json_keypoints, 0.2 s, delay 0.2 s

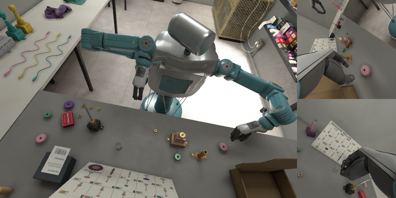R 460 -202 264, 20 1 -98, 97 -16 20, 3, tips 15 36 124, 24 54 125, 5 54 125. L 513 329 127, 30 7 -95, -17 99 2, 17, tips 15 -24 124, 15 -69 125, 7 -43 74. Base. Camera 840 -156 806, -57 0 -82, -16 98 10
{"right": {"points": [436.0, -203.7, 381.8, 449.3, -200.1, 262.0, 471.7, -203.7, 266.6], "thumb": [15.4, 36.2, 124.1], "index": [24.2, 54.1, 125.0], "middle": [5.3, 54.5, 125.3]}, "left": {"points": [476.7, 320.6, 241.0, 509.9, 347.1, 127.3, 516.2, 310.7, 126.6], "thumb": [15.5, -24.4, 124.3], "index": [15.1, -69.5, 125.4], "middle": [6.6, -43.2, 74.3]}, "base": [0.0, 0.0, 0.000]}

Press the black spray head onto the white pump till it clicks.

{"right": {"points": [457.0, -98.9, 367.7, 465.1, -92.5, 247.7, 484.9, -92.7, 250.7], "thumb": [13.8, 53.8, 117.8], "index": [21.6, 44.8, 121.3], "middle": [5.6, 44.1, 119.7]}, "left": {"points": [476.6, 320.5, 241.2, 509.8, 347.1, 127.4, 516.1, 310.4, 126.8], "thumb": [15.7, -24.4, 124.3], "index": [15.5, -69.3, 125.2], "middle": [6.6, -43.3, 74.1]}, "base": [0.1, 0.0, 0.000]}
